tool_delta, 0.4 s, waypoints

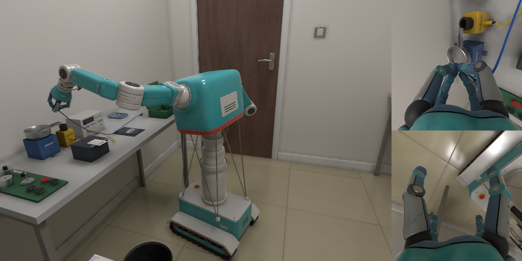R 90 788 1713, 0 100 0, -57 0 -82, 126, tips 0 -73 123, 72 0 123, 0 72 123, -72 0 123. L -647 285 1086, -62 73 28, 76 49 43, 3, tips 0 11 120, 3 0 121, 0 -5 122, -15 0 121. Base. Camera 1277, -2 36 93, 100 4 0

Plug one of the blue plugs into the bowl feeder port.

R500500500i500500500r500500500 L442448496500499499497t500480485i468500468m500534466r534500472 B500500500
